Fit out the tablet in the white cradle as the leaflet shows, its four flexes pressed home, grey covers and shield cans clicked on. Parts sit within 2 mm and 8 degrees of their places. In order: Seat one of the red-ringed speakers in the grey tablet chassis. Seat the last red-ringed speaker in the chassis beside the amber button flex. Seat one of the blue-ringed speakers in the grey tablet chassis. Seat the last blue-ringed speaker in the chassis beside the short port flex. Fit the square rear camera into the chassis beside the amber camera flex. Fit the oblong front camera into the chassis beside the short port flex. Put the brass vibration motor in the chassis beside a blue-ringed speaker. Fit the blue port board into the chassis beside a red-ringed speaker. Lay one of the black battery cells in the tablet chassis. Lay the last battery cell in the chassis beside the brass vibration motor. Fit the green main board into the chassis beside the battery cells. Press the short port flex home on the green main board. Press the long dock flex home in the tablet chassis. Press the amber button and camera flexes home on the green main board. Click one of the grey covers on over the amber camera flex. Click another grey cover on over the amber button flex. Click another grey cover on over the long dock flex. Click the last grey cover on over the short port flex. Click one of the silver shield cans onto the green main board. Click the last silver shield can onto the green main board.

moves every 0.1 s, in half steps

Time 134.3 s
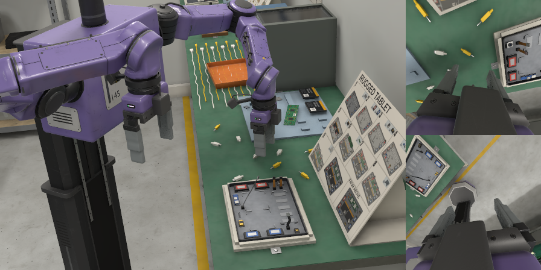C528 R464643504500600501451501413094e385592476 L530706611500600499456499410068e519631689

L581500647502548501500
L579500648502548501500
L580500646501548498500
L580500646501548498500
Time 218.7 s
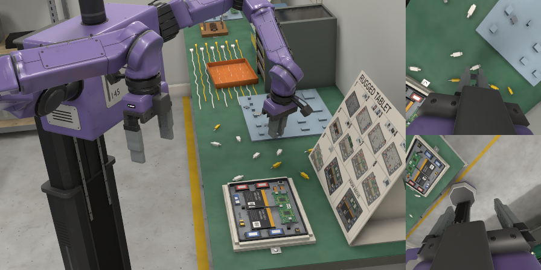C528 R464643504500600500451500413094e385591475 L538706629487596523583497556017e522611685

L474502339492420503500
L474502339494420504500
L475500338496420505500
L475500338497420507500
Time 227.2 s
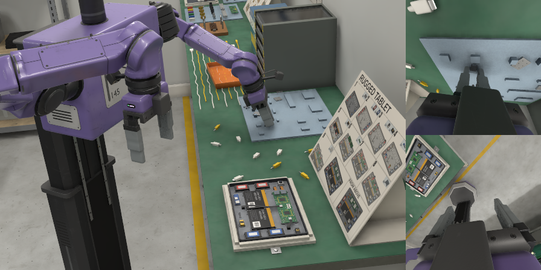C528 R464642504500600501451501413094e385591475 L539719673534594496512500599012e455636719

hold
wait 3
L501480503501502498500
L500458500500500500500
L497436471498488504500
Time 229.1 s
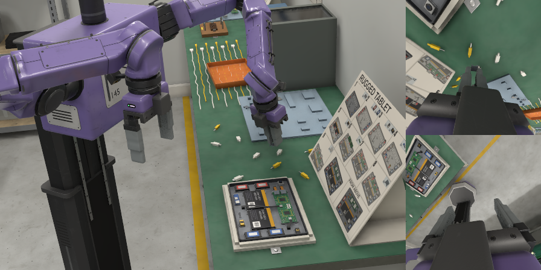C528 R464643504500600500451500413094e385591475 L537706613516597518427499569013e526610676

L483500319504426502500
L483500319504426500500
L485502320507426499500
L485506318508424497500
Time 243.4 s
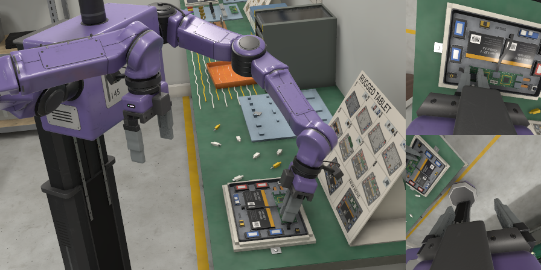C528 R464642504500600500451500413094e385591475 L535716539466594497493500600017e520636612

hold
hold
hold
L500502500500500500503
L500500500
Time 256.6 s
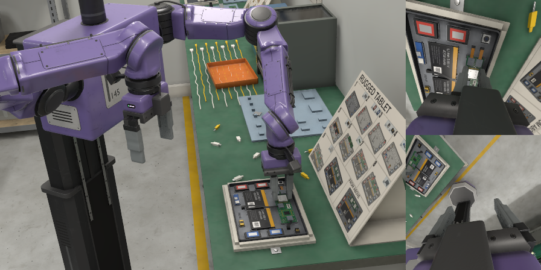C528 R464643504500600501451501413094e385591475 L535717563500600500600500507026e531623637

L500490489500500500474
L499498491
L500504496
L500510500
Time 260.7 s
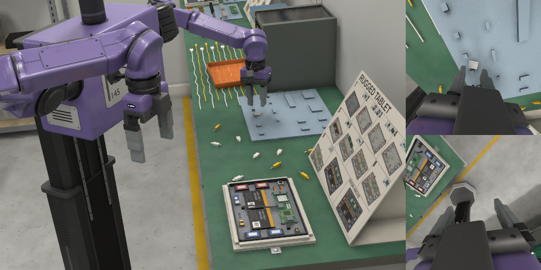C528 R464642504500600501451501413094e385591475 L529711696500600500590500457036e453630720

hold
hold
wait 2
L499516502500502500497
L499530502500502500497
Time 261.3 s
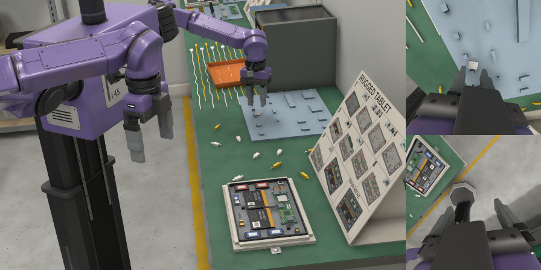C528 R464642504500600501451501413094e385591475 L530712696500600500590500456033e454630720

L499542502
L499542502
L500536500
L500526500
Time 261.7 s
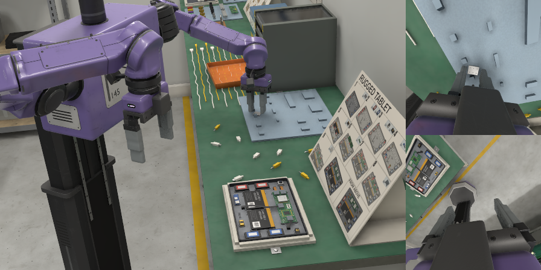C528 R464642504500600500451500413094e385591475 L529718696500600500590500456033e456632720

hold
L500506500
hold
hold
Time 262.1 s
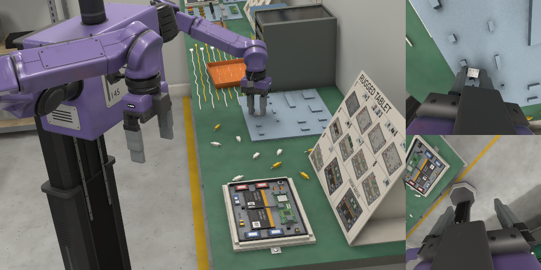C528 R464642504500600501451501413094e385591475 L529720696500600500590500456033e456632720

hold
L500500500500500500488
hold
hold
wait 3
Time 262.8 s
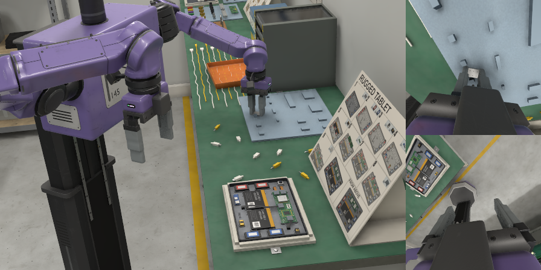C528 R464642504500600501451501413094e385591475 L529720696500600500590500456025e456632720

L506500500500512500500
L512500503500526500500
L520500504500540500500
L521500507500544500500
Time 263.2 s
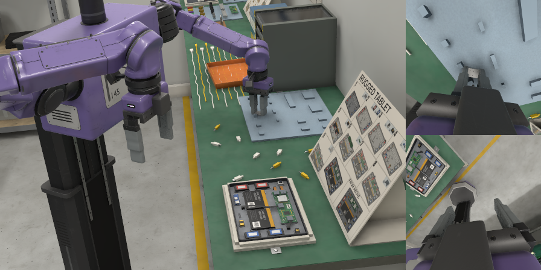C528 R464642504500600501451501413094e385591475 L531720696500600500582500443025e458632720

L522498505500542500500
L517498505500536500500
L512498503501524498500
L504500500501512498510
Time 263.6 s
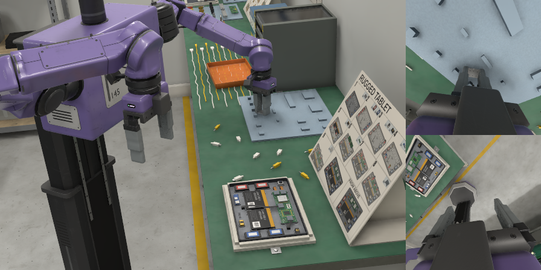C528 R464643504500600501451501413094e385591475 L534720697500600500570500429025e462630720

L502500501500504500506
L500500500
hold
hold
hold
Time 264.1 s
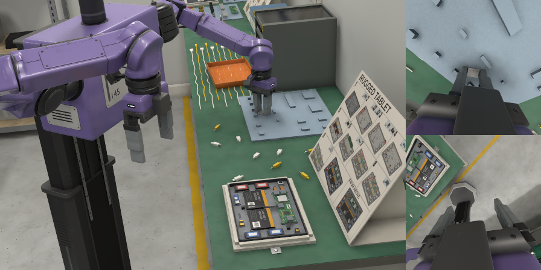C528 R464642504500600501451501413094e385591475 L534720697500600500569500428031e462630720

L500480500500502500500
L500458500500500500500
L500444500500476500500
L500444500500446500500e474506500
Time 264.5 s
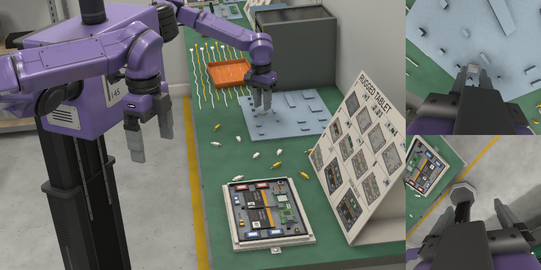C528 R464643504500600500451500413094e385591475 L534714697500600500574500432031e460629721

L500458500500414500500e477520497
L500472500500392500503
L500486500500382500500
L500494500500378500500
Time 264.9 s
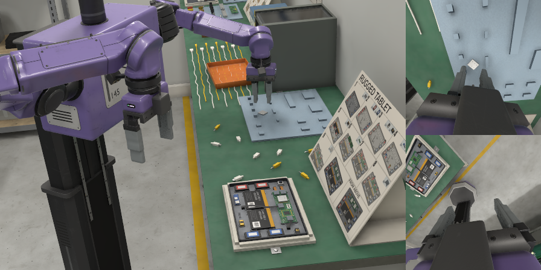C528 R464642504500600500451500413094e385591475 L534709697500600500599500485034e457632720

L500500500500378500500
L500502500500380500500
L500502500500392500500
L500504500500410500500e493534491
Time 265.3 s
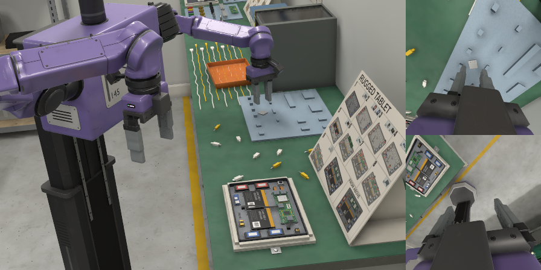C528 R464642504500600501451501413094e385591475 L534710697500600500587500548034e455638719

L500508500500434500500
L500512500500456500500
L500510500500476500500
hold
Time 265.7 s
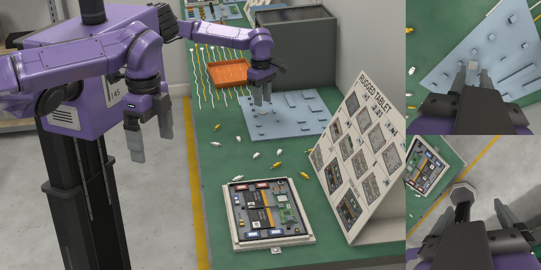C528 R464642504500600501451501413094e385591475 L534711697500600500573500569034e454642718

L500502500500496500500
hold
hold
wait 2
L500516500500500500497
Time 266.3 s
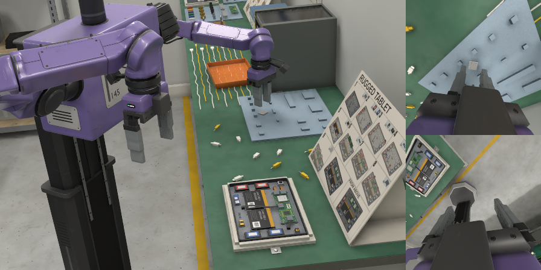C528 R464642504500600501451501413094e385591475 L534711697500600500572500569034e454642718

L500530500500498500500
L500542500
L500542500
L498536499
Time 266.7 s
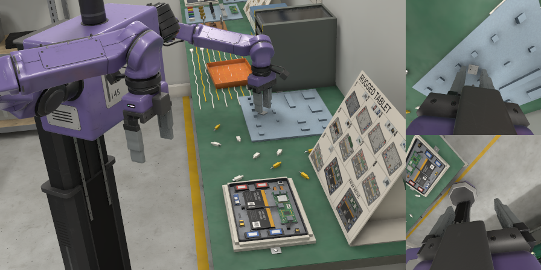C528 R464642504500600501451501413094e385591475 L534717697500600500571500570034e455643717

L498526499
L500514500
hold
hold
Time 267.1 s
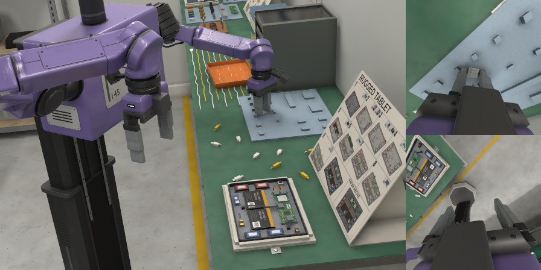C528 R464642504500600501451501413094e385591475 L534720697500600500571500570031e455644717

hold
L500500500500500500488
hold
hold
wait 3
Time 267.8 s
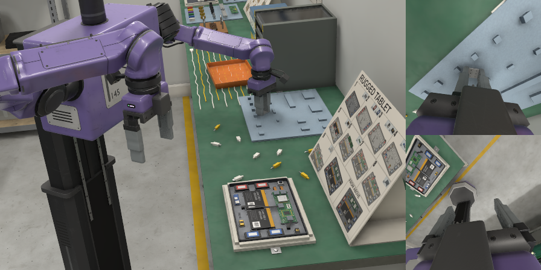C528 R464642504500600501451501413094e385591475 L534720697500600500571500570023e455644717

L498480504500498500500
L499460502
L499434476500506500500
L500422437500514500500
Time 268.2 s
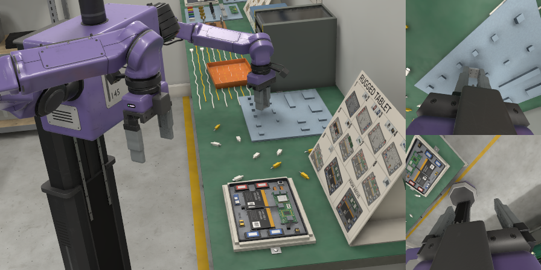C528 R464642504500600500451500413094e385591475 L534713696500600500572500569023e454643717

L500432392500524500500e534482506
L501452357499532502500e561486504
L500476340499536502500e585490499
L500490335499538502500e607486493
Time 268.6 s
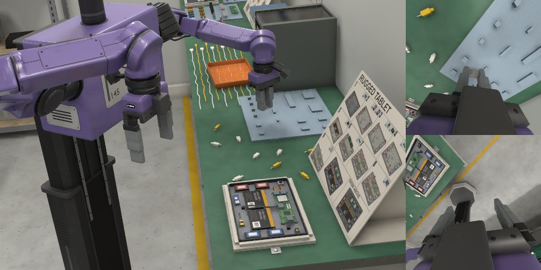C528 R464643504500600500451500413094e385591475 L535706673500600500583500556023e463640718

L501498333500538500500e624480485
L500500335498536499500
L499498341498536499500
L499498352498534499500
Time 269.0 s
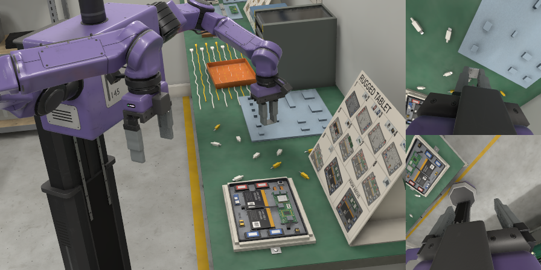C528 R464642504500600500451500413094e385591475 L535706650500600501592500540023e485634715

L501498357498532499500e677356405
L502498356498532499500e666354368
L499502341497534501500
L498502330497534501500
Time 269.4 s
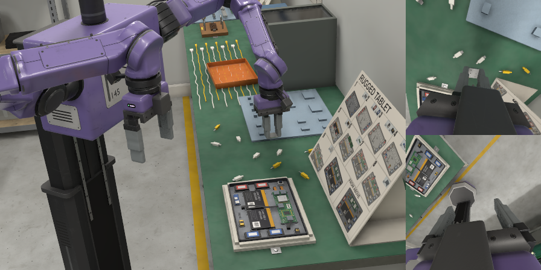C528 R464643504500600500451500413094e385591475 L536705626501600502598499522023e514611696

L497502325497528501500
L497500325496522500500
L497500327
L496498329
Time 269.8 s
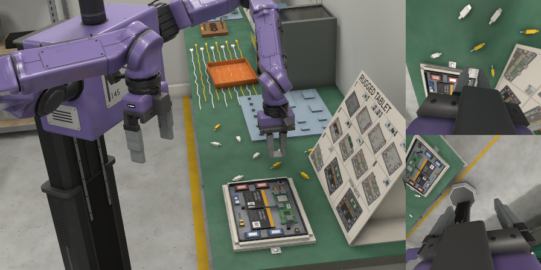C528 R464643504500600500451500413094e385591475 L536706595500600502600500508023e528605668

L498498330
L499498328
L499502326
L499508326
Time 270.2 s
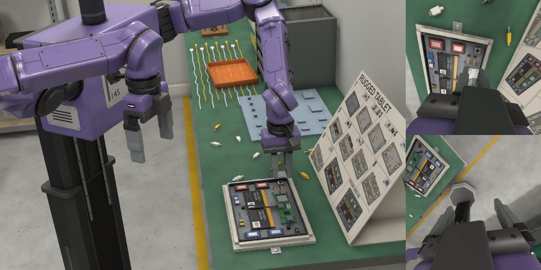C528 R464643504500600500451500413094e385591475 L536706568500600501600500507023e531608643

L499524343
L500540372
L500550411
L502548449
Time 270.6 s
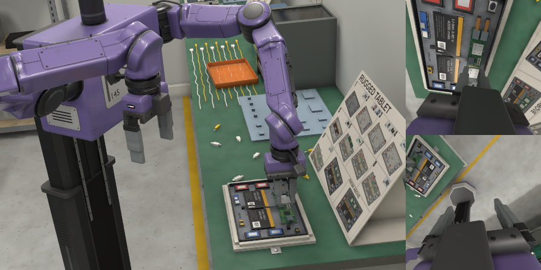C528 R464643504500600500451500413094e385591475 L536712548500600501600500507023e527617622

L504536476
L504522491
hold
L503504499
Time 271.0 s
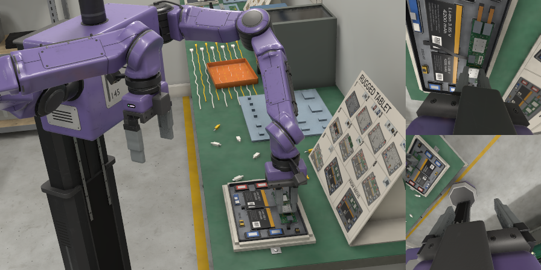C528 R464642504500600500451500413094e385591475 L536716546500600500600500507023e526620619

hold
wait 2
L500502500
L502504501
L500508500
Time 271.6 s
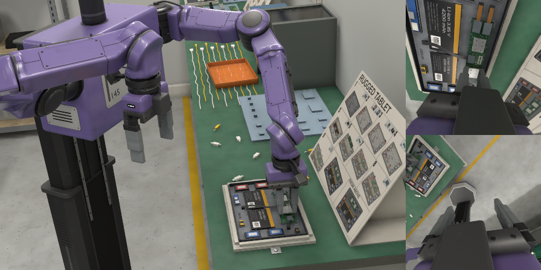C528 R464643504500600501451501413094e385591475 L536717546501600500600499507023e526621619

L500510500
L499510502
L499508502
hold
hold
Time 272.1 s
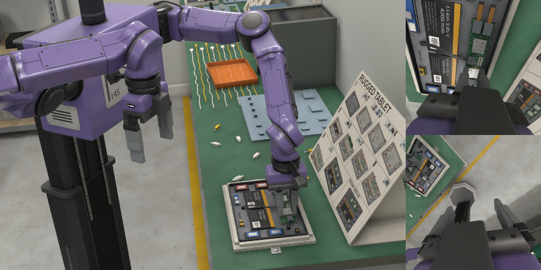C528 R464642504500600501451501413094e385591475 L536718546501600500600499507023e526622619

L500502500499500502510
L500500500499500502503
L500492500
L500484500
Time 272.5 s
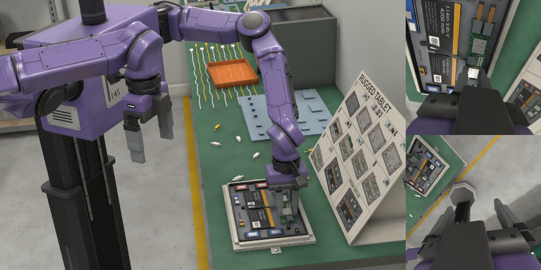C528 R464643504500600501451501413094e385591475 L536718546500600500600500507026e526622619

L500482500
L500488500500500500474
hold
L500502500
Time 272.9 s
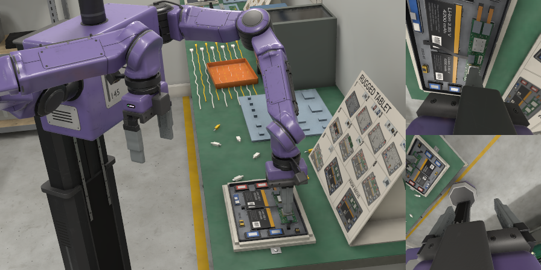C528 R464642504500600501451501413094e385591475 L536716546500600500600500507000e526620620

L500508500
L500514500
L500518500
L500518500
